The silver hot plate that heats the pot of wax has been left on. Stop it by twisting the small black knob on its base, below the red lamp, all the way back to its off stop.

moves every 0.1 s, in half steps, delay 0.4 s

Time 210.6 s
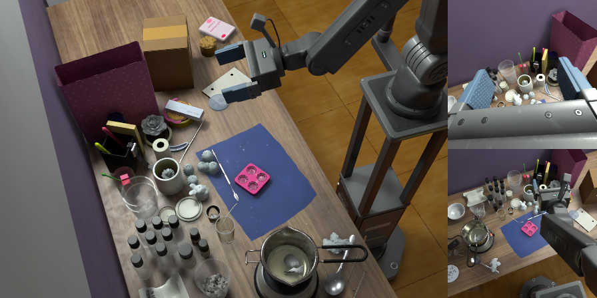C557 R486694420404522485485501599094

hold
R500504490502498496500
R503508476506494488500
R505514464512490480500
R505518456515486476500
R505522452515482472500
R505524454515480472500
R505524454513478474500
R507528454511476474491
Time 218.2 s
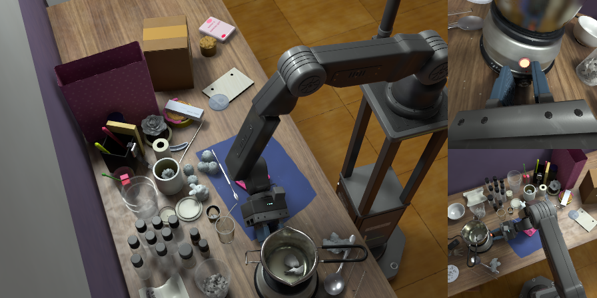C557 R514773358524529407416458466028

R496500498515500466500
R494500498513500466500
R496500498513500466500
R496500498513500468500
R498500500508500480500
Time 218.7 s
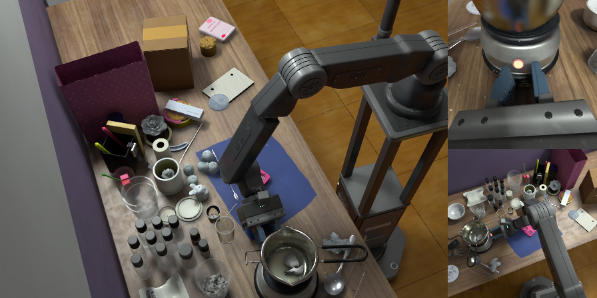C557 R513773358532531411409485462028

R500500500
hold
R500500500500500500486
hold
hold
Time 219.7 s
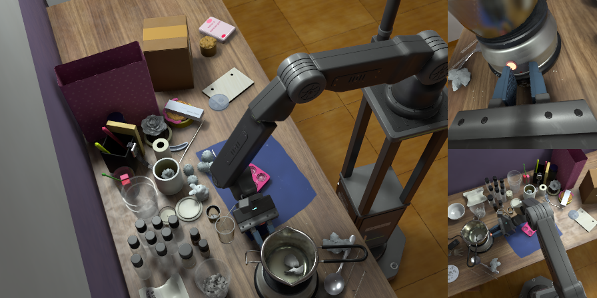C557 R512773357540531414408512462022

R504500502489500528500
R504500502487500534500
R504502502485500536500
R504502502485500536500
R504502500485500534500
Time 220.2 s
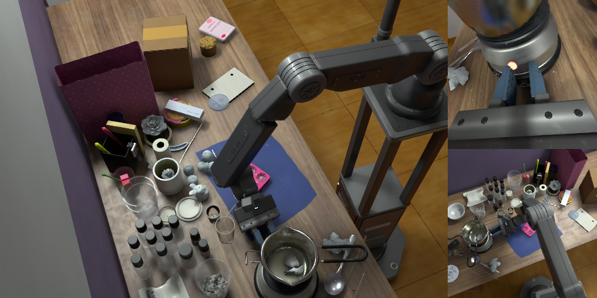C557 R512773357538531413408505461022

R504502500485500534500
R502502500487500532510
R502502500492500520506
R500500500498500508500
R498500500500500502500
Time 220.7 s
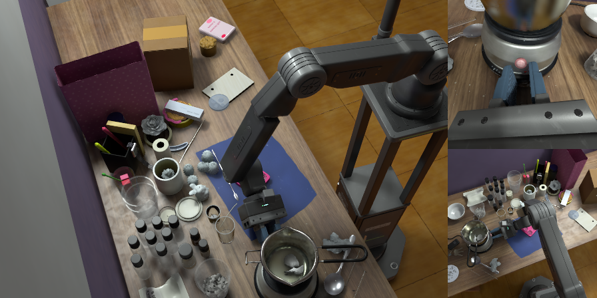C557 R513773358528530409412471463022

hold
hold
hold
hold
R500500498506500486500
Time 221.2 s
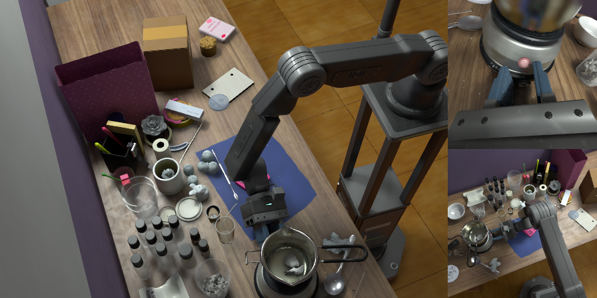C557 R514773358524529407416458465028

R498498498511500472500
R496498498513500466500
R496498498515500464500
R496500498515500464500
R496500498515500466500
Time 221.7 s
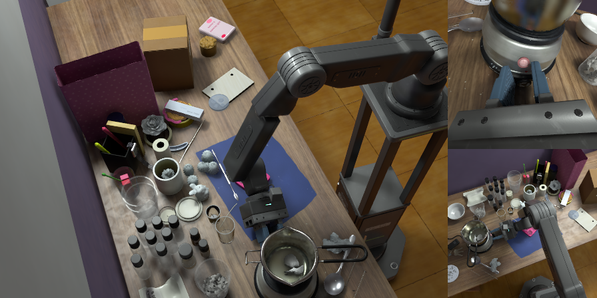C557 R514773358526530408414465464028

R496500498515500466500
R496500498513500468500
R496500498508500480500
hold
hold
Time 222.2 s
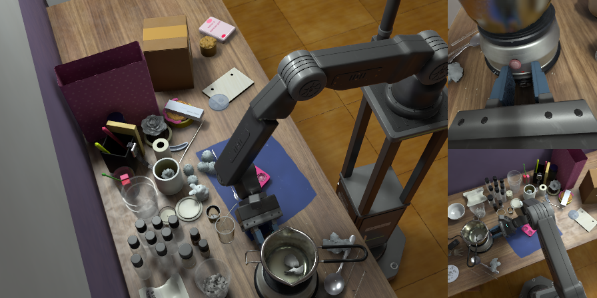C557 R512773357536532412408499461028

R502500500500500500486
hold
R500500500
hold
hold
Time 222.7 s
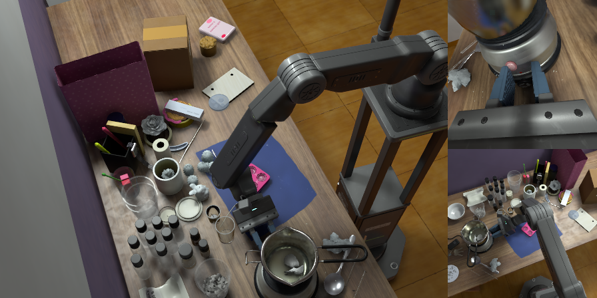C557 R512773357540531414408513462028

hold
R500500502498500502500
R502500502494500516500
R504500502489500528500
R504500502485500534500
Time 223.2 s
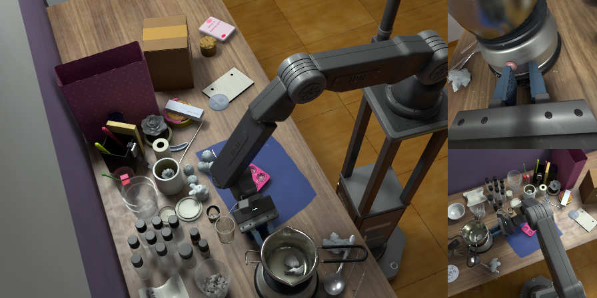C557 R512773357540531414408513462022

R504500502485500536500
R504502502485500536500
R504502502485500536500
R504502502485500536500
R504502502487502532510
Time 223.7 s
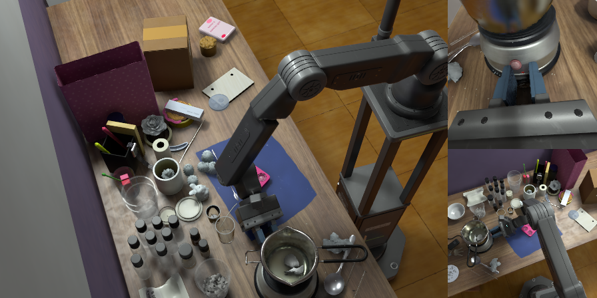C557 R513773357534531411408491462022

R502502502492502520506
R500500500498500508500
hold
hold
hold
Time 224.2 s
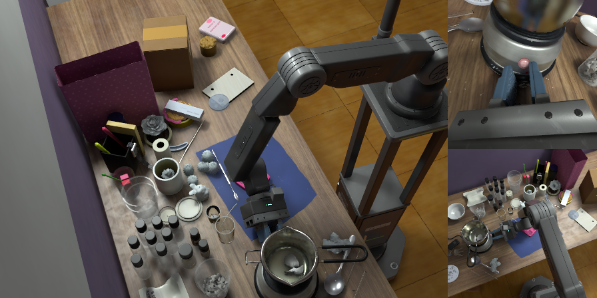C557 R514773358525529408415461465022

R500500500
hold
hold
R498500500504500484500
R496500500511500470500
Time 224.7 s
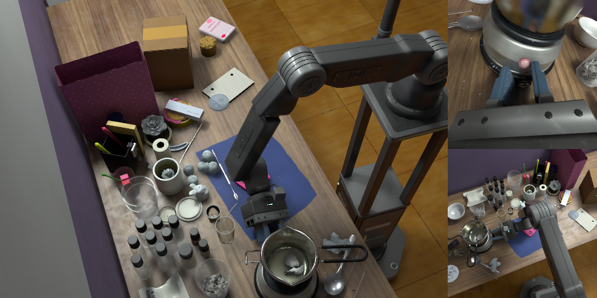C557 R514773358524529407416458465028

R496498498515500466500
R496498498515500466500
R496500498515500464500
R496500498515500464500
R496500498515500464500
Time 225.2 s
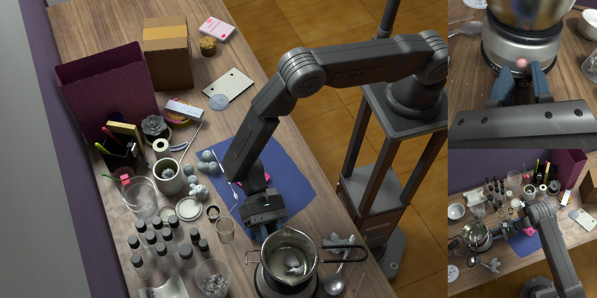C557 R513773358528530409412471463028

R496500498513500468500
R496500498508500480500
hold
hold
R502500500500500500486
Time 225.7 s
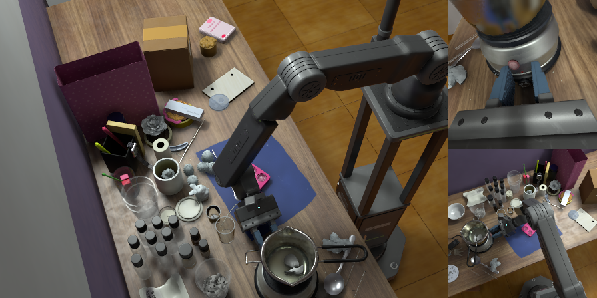C557 R512773357538531413408507462028

hold
R500500500
hold
hold
hold
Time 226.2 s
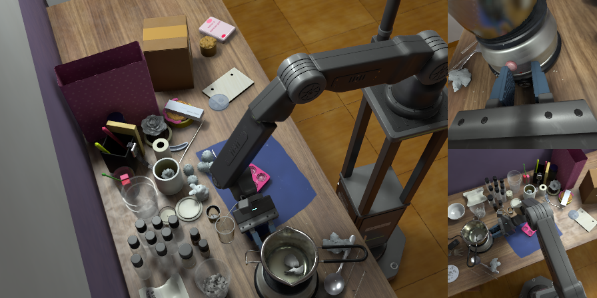C557 R512773357540531414409513462028

R500500500500500504500
R502500502494500516500
R504500502487500528490
R504500502485500534500
R504500502485500536500
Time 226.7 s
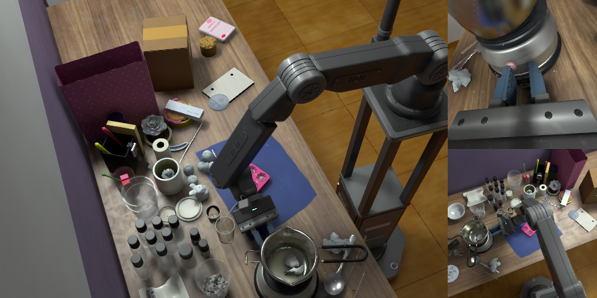C557 R512773357540531414408513462022

R504502502485500536500
R504502502485500536500
R504502502485500536500
R504502502487502534510
R502502500491502522506
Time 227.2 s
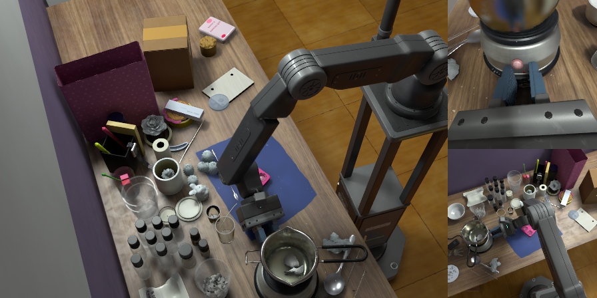C557 R513773358532531410409484462021

R500500500
hold
hold
hold
hold
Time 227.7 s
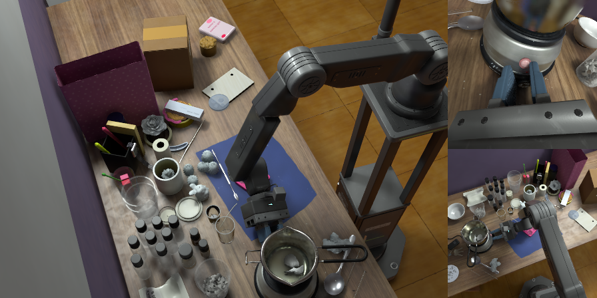C557 R514774358524528407417457465027

hold
R498500500506498484500
R496500498513498470500
R496498498515500464500
R496498498515500464500
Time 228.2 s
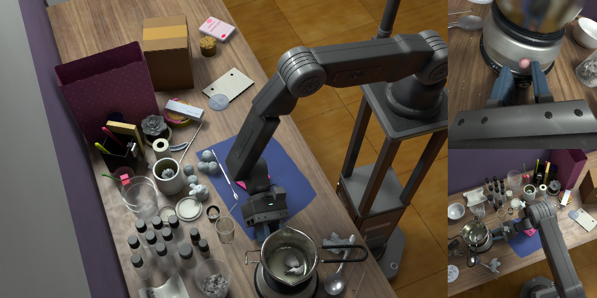C557 R514773358524528407417457466027

R496500498515500464500
R496500498515500466500
R496500498515500466500
R496500498515500466500
R496500500509500478500
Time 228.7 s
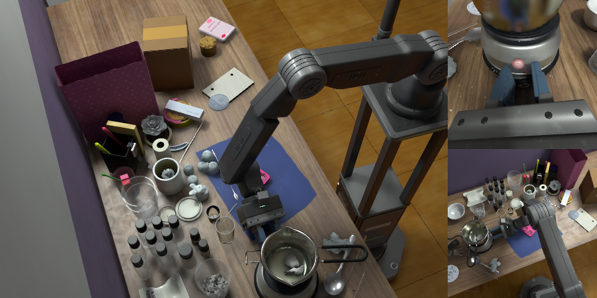C557 R513773357533531411409486462027

hold
hold
R500500500500500502486
hold
R500500500500500500500
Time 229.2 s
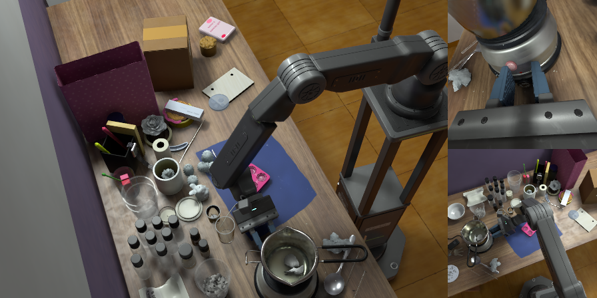C557 R512773357541531414409514462027

hold
hold
hold
R502500500500500502500
R502500500496500514500
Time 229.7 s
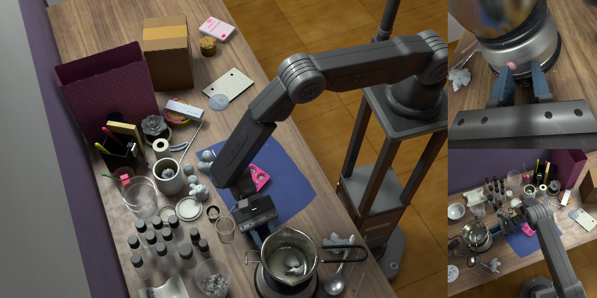C557 R512773357541531414409513462023

R504500500489500526500
R504500500487500530500
R504500500487500532500
R504500500485500532500
R504502500485500532500
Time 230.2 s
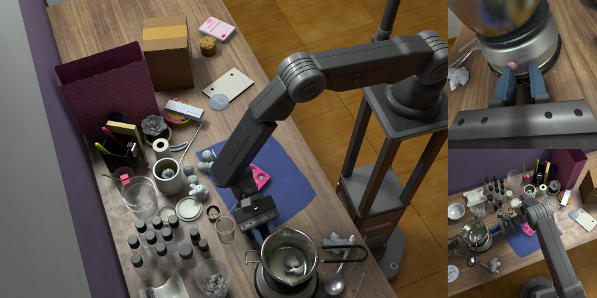C557 R512773357539532413408506461022

R504502500487500532500
R504502500487500530500
R504502500489500526500
R502502500492500520500
R502500500
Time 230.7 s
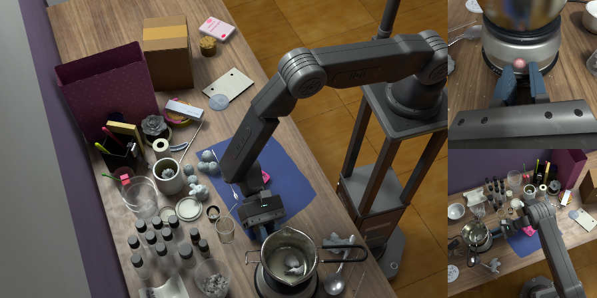C557 R513773358529530409411475463022

R500500500498500504500
hold
hold
R500500500500500500510
R500500500500500500506
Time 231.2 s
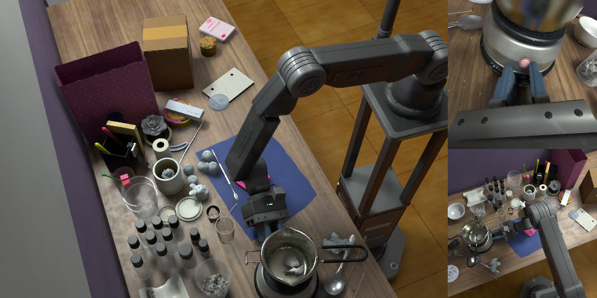C557 R514774358524529407416458465022

hold
hold
hold
hold
R500498502
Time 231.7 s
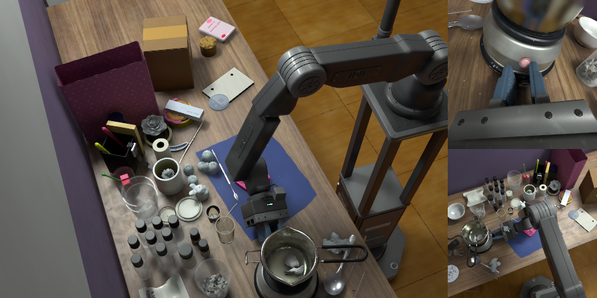C557 R514774358524529407417457465022

R498496512502502498500
R493490524504506498521
R491478542508508496500
R493466556512512492540
R497454560514514492540
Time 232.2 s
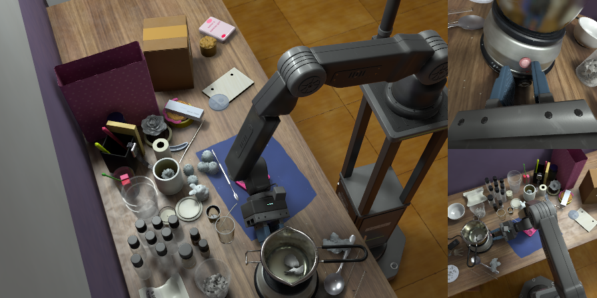C557 R514773358524529407416457465028

R501444560516514492540
R503446550514512494535
R505456534508508494500
R504476516504504496500
hold
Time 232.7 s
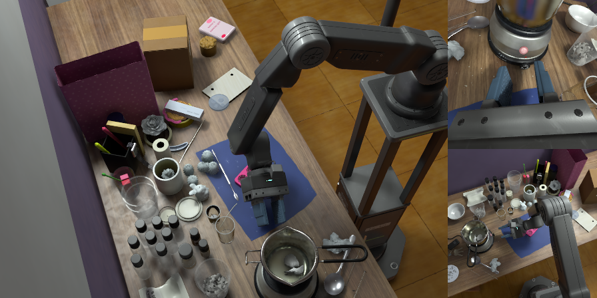C557 R512765372516537409411465470040

R500500500
hold
hold
hold
hold
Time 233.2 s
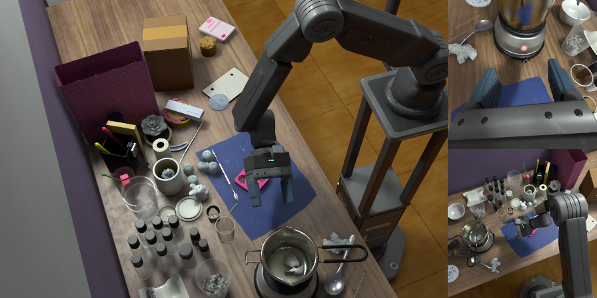C557 R513757378512542410408470473070

hold
hold
hold
hold
hold
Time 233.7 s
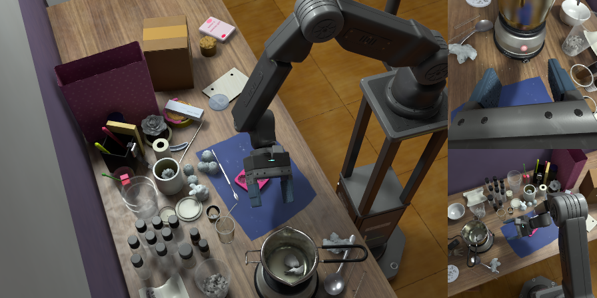C557 R513757378513542410409470473070

hold
hold
hold
hold
hold
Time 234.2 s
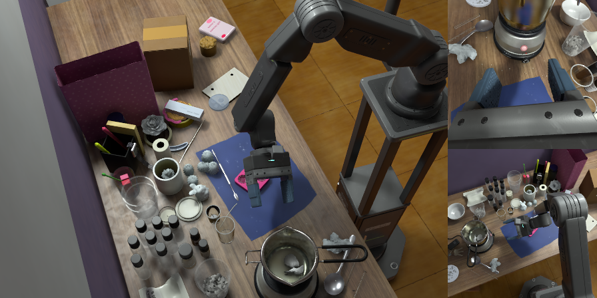C557 R513757378513542410409470473070

hold
hold
hold
hold
hold
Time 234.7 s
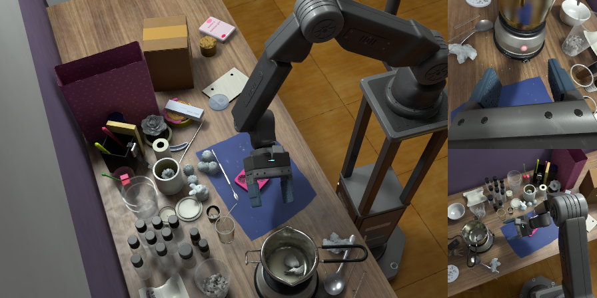C557 R513757378513542410409470473070

done
